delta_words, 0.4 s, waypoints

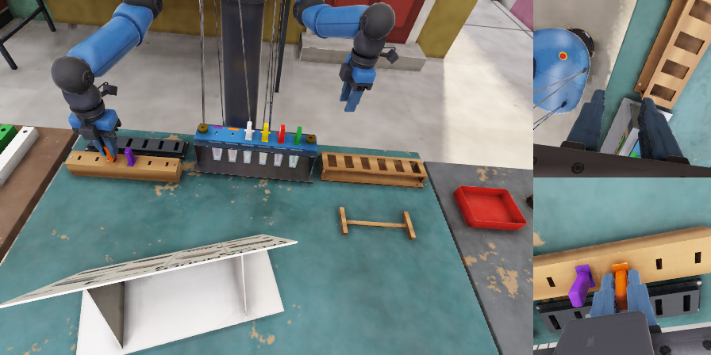R -374 599 542, 0 100 -1, -100 0 3, 15. L 274 503 688, 0 100 0, 13 0 -99, 38. Base. Camera 692, 6 78 62, 100 -8 0

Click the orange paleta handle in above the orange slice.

R right 8 up 85 away 2 tipaway 0 close 9 L right 0 tipaway 0 B500500500
